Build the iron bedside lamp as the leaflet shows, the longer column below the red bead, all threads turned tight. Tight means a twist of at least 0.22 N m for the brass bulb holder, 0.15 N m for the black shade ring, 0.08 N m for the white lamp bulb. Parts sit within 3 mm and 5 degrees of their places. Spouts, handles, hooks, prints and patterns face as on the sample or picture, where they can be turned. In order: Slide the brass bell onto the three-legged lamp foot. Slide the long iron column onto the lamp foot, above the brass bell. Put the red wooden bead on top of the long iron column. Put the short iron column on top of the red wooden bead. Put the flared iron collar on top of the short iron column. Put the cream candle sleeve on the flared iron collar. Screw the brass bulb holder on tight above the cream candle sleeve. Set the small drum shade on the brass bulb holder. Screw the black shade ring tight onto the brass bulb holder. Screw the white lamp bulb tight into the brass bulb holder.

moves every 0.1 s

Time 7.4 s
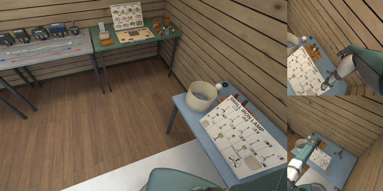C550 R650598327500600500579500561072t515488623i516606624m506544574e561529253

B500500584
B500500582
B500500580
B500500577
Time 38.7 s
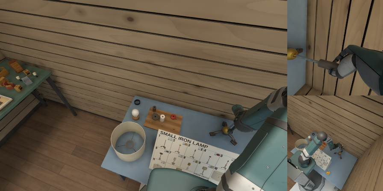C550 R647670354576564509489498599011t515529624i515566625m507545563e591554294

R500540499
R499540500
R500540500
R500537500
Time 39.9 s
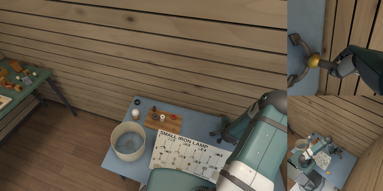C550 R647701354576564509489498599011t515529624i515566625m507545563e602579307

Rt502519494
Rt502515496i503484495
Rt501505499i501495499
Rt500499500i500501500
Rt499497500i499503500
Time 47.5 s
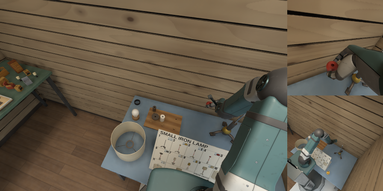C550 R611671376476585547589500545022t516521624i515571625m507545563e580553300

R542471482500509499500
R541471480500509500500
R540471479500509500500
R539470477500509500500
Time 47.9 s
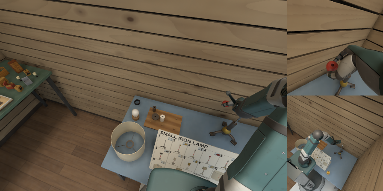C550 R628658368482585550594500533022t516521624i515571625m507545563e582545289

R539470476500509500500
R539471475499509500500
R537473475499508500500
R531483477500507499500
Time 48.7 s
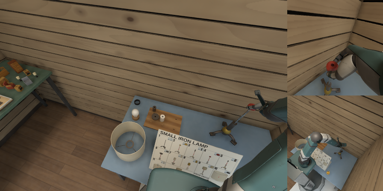C550 R649647354491585552599500517022t516521624i515571625m507545563e584540277

R500504499
hold
hold
R501504500
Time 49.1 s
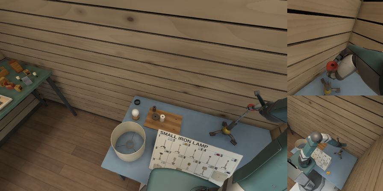C550 R649647354491585552599500517022t516521624i515571625m507545563e584540277

R501507500501500499500
R500509500
R500510500
R500511500t500512498
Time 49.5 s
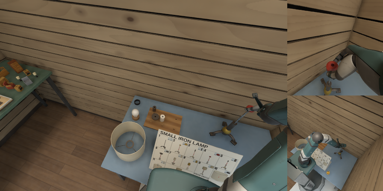C550 R650651354492585552599499517022t516521624i515571625m507545563e586541279

R500514500
R500520500
R500526500
R501533500
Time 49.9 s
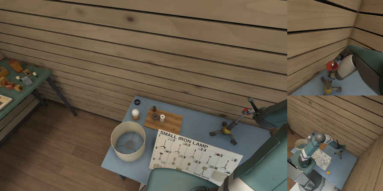C550 R650660354492585552599499517022t515521624i515571626m507545563e589545282

R501539500
R500541500
R500540500
R501538499
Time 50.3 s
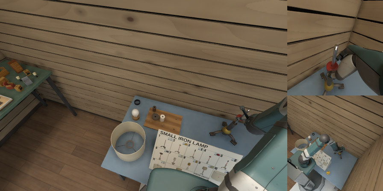C550 R649675354492585552599499517022t515520624i515571626m507545563e597555290

R501534499
R500528500
R500521500
R500514499
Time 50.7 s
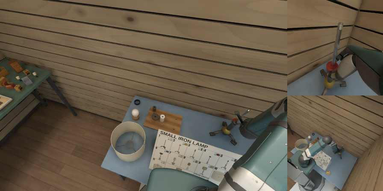C550 R649688354492585552599499517022t515520624i515571626m507545563e602564295

R500509499
hold
hold
hold
R500502500t500511498i502491498
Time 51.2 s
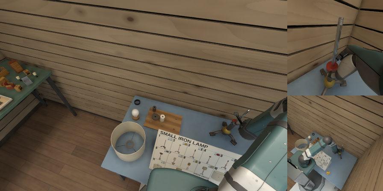C550 R650689354492585552599499517022t515520624i515571626m507545563e603565296

Rt499502501i501502501m499497510
Rt500489502i502517502m498506540
Rt500475501i505527501m499540559
R501501500t501473499i507529498m500556549
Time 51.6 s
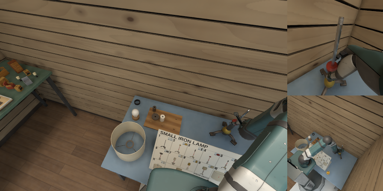C550 R650689354492585552599499517033t515514626i516582628m506543591e603566296

Rt501481497m499554523
Rt500489497i504508497m502545509
Rm501518499
Rm501506500
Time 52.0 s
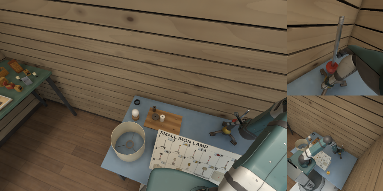C551 R650689353492585552599499517096t515489623i524602625m506606625e603566296

hold
R500501500t500508501i500498500m500494500
R501499497t500516502i500491500m500487500
R501494492500501500500t500515501
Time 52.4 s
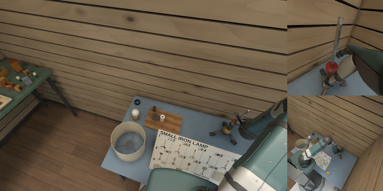C550 R650689353492585552599499517088t515496624i523597627m506601625e603565295

R502487486500502500500t500512500i500495498m500488500
R503479482500503500500t500510500i500493499m500488500
R502469483498501499500t500512500i500490500m500488500
R501458488496498497500t500511500i500488500m500488500
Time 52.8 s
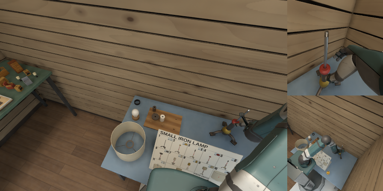C550 R651680347494585552599498514060t515511625i523586626m506585626e600557289

R500447495495495496500t500503500i500489500m500495500
R500439500494493495500t500502500i500495500m500495500
R497436505493490494500t500498500i501500500m500499500
R493436511492487493500t500504499i500499499m500497499
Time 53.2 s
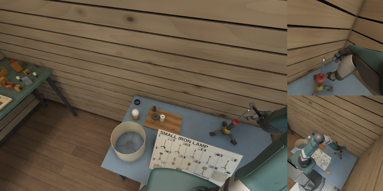C550 R651654346496590544597492525047t515516625i524577626m506578626e587541277

R483444523491483492500t500502500i500498500m500497500
R472455534490479492500t500503500m500498500
R463474543491477492500t500501500
R455492548493476492500
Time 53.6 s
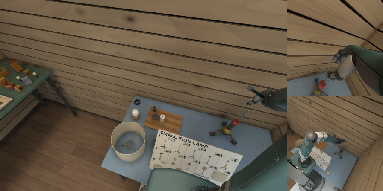C550 R640635358497595530584486553042t515519624i524576625m506576625e575535272

R450506548494477493500
R447513546495478493500
R444514543496478493500
R441515540496478493500
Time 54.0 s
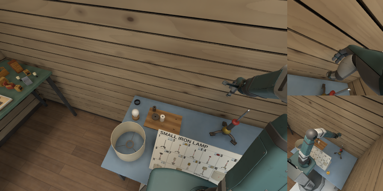C550 R619638376500598521559484579042t515519624i524575626m506576625e571537280

R439515537497478493500
R438516534497479493500
R437516531497479493500
R435515528498479493500
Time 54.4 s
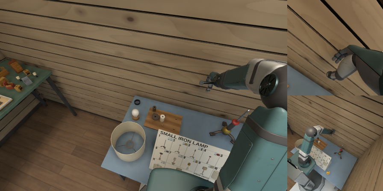C550 R594643390505599516529484594042t515519624i524575626m506576625e566541289

R433515524498479493500
R432515521498479493500
R431516518499479493500
R431516515500479492500
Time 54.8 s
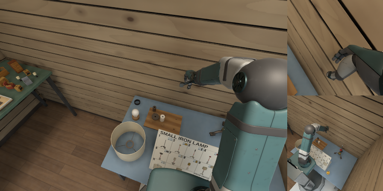C550 R567649399512598515497485599042t515519624i524575626m506576625e558544296

R431518511500479492500
R431521507500479492500
R435530504500480492500
R440539502501480491500
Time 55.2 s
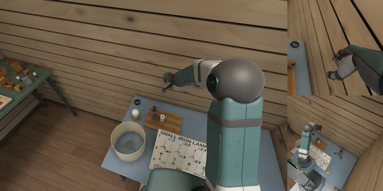C550 R539657402519596520465488593042t515519624i524575626m506576625e548549303

R452550499501481490500
R464559498501483490500
R478566498502487491500
R489568498502489492500
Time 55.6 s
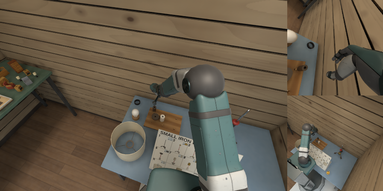C550 R525680402527592527441494581042t515519624i524575626m506576625e540563314

R495567498501491492500
R498562499501492493500
R499552499502494495500
R499541499501496497500
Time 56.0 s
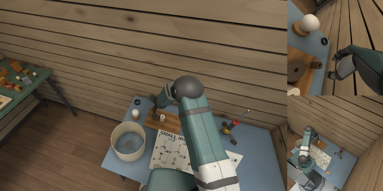C550 R524706402533589532432499573042t515519624i524575626m506576625e537582324

R499528499501498498500
R499518499
R499509499500500500500
hold
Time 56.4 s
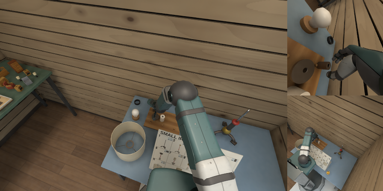C550 R523715402534588533430500572042t515519624i524575626m506576625e536589326

R500501500
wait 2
R500504500
R500507500
R500513500
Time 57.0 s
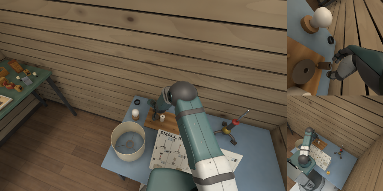C550 R523716402534588533430500572042t515519624i524575626m506576625e536590327

R500518500
R500518500
R500515500
R500512500
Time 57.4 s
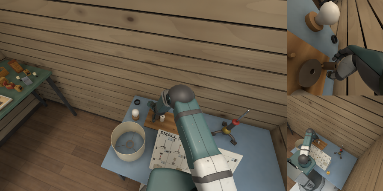C550 R523723402534588533430500572042t515519624i524575626m506576625e536596328

R499509500
hold
hold
hold
Rt500504500i500495500m500495500
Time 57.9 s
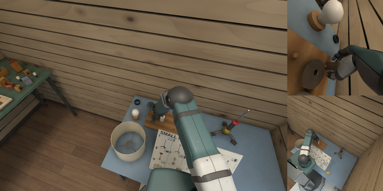C550 R523725402534588533430500572042t515519624i524575626m506576625e536598329

hold
Rt500504500i500494500m501495500
Rt500504500i500494500m501495500
Rt500504500i500494500m500495500
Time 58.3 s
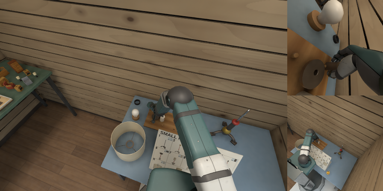C550 R523725402534588533430500572031t516523624i524568626m507569625e536598329

Rt500504500i500494500m500495500
Rt499504500i500499500m500495500
Rt499500500m500495500
Rt500504499i500497499m500499499
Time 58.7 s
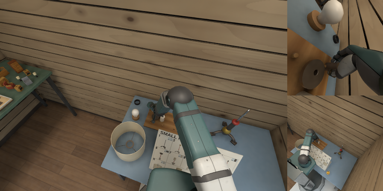C550 R523725402534588533430500572025t515525625i524565626m507565626e536598329

Rt501511497i499493498m500496497
Rt501513497i499493498
Rt501513497i499493498m499494498
R500499500t501514496
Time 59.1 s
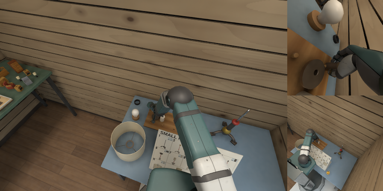C550 R523725402534588533430500572022t515527624i524564625m507564625e536598329

R501495500i499492498
R505488500
R513481501500502500500m500493497
R524476502500505500500t501514497
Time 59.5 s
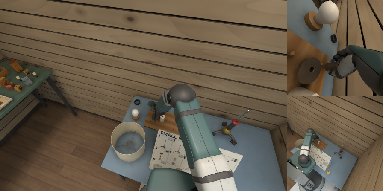C550 R526720402535588533431500573021t515528624i524563625m506565625e537593328

R536475502500507500500t502516496i498491498m500492497
R543475501500508500500t502518495i498490497m500491497
R547474500500508500500
R548474498500508500500
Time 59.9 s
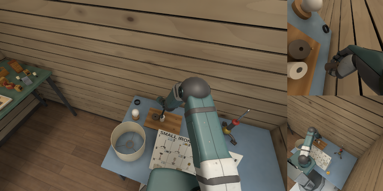C550 R542708402538588529440500580021t516528624i524563626m506564625e546583326

R547475497500509500500
R547474496500509500500
R547474495500508500500
R547474493500508499500
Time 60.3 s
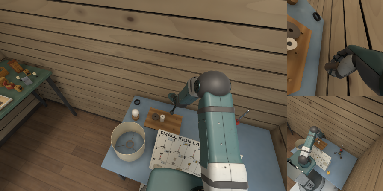C550 R562697401541588524450500587021t516528624i524563625m506564625e556573321

R547474491500508500500
R547474489500509500500
R546474488499509500500
R545474487499509500500
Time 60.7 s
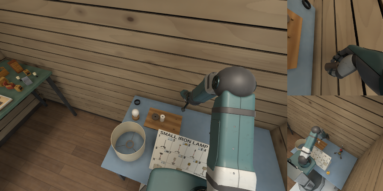C550 R581686396544588518462500592021t516528624i524563625m506564625e565564315

R545474485500509500500
R544474483500508499500
R544473483500508499500
R543473481500509500500
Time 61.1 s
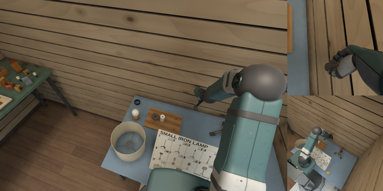C550 R600674389546588512474500597021t516528624i524563625m506564625e571555306

R542474480500509500500
R542474478500509500500
R541473477500509500500
R540473475500509500500
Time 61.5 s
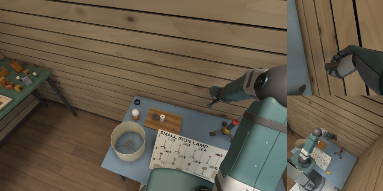C550 R617662380547588506487499599021t516528624i524563625m506564625e576548296

R539473474499508499500
R538473473499508499500
R538473472500509500500t500518495
R536473471500509500500
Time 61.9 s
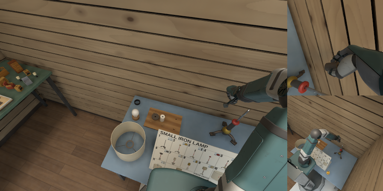C550 R633650369547588500500500600021t516528624i524563625m506564625e578542286

R535473469500509500500
R532479471500508500500
R526490475500507500500
R518501482500505500500
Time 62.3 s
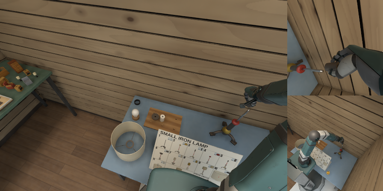C550 R646641357547588495512500599021t515528624i524563625m506564625e578538278

R509508491
R504509497
hold
R500502499
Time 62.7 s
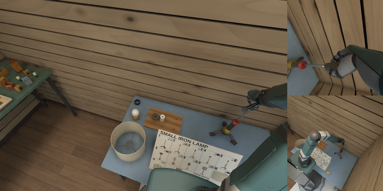C550 R648644355547588493514500599021t515528624i524563625m506564625e580539278

hold
hold
R501501500500501501500
R501501501501502502500
